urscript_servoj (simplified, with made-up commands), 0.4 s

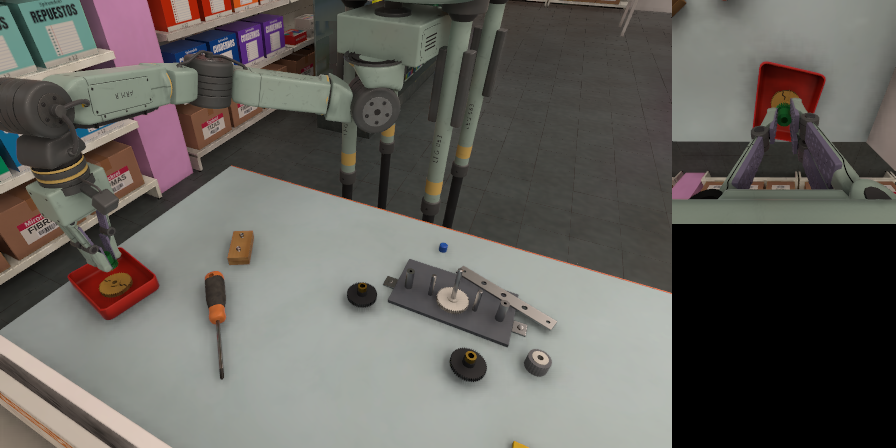R joints 46 102 -82 65 -82 102 -77, 834 -138 83, 0 0 -100, 99 13 0, 15. Torso joints 598. Base. Camera 1002 440 520, -64 -45 -63, -57 82 0
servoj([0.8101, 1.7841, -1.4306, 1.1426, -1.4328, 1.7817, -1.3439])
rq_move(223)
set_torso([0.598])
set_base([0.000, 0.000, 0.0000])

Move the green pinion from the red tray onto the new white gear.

servoj([0.8253, 1.8483, -1.3602, 1.3440, -1.3411, 1.8307, -1.1288])
rq_move(234)
